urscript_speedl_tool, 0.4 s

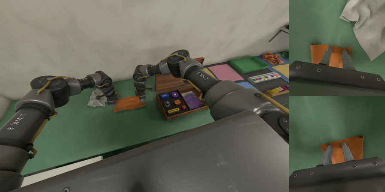R -26 694 446, 0 100 1, 27 1 -96, 30. L -246 694 400, 0 100 0, -11 0 99, 30. Base. Camera 708, 0 82 57, 100 0 0

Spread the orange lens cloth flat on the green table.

speedl(in_tool([0.000, -0.026, 0.003, 0.00, 0.00, 0.00]), a=5) # right
rq_move(120) # right
speedl(in_tool([0.000, 0.027, 0.000, 0.00, 0.00, -0.02]), a=5) # left
rq_move(121) # left
set_base([0.000, 0.000, 0.000])
